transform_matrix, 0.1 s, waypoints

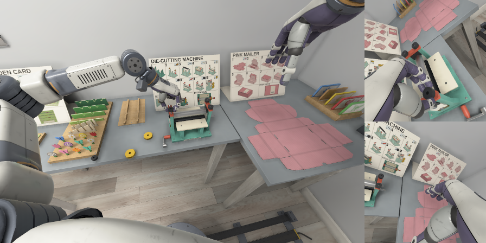R 481 -137 405, 0 0 -100, 100 0 0, 96, tips 15 -12 123, 21 106 124, 4 106 125, -13 107 122, -28 104 102. L 524 160 182, 0 0 -100, -44 90 0, 17, tips 15 -29 124, 24 -61 125, 6 -61 126, -10 -42 56, -22 -42 51. Base. Camera 128 18 539, 67 16 -72, 23 -97 0
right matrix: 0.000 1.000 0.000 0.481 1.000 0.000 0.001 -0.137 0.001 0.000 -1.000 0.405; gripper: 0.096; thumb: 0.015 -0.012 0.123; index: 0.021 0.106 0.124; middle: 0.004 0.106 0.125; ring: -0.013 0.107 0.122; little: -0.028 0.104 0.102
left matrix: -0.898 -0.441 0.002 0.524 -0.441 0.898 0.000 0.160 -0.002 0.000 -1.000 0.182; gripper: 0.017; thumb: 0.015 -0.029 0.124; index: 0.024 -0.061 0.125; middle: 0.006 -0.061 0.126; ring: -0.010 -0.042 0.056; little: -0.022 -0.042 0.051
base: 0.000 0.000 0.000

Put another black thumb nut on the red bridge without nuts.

right matrix: 0.000 1.000 0.000 0.481 1.000 0.000 0.000 -0.137 0.000 0.000 -1.000 0.405
left matrix: -0.896 -0.441 0.046 0.526 -0.440 0.898 0.020 0.161 -0.050 -0.002 -0.999 0.180; gripper: 0.002; thumb: 0.016 -0.040 0.121; index: 0.023 -0.056 0.124; middle: 0.006 -0.055 0.123; ring: -0.010 -0.043 0.056; little: -0.021 -0.041 0.051
